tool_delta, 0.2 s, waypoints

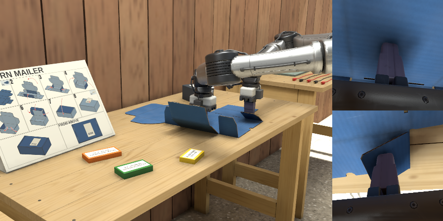R 338 404 1467, 0 100 0, 56 0 83, 0. L 144 436 1433, 0 100 0, 83 0 -56, 0. Camera 451, 0 26 96, 100 0 0

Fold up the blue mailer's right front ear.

R498522495501501499500 L501503508499500499501
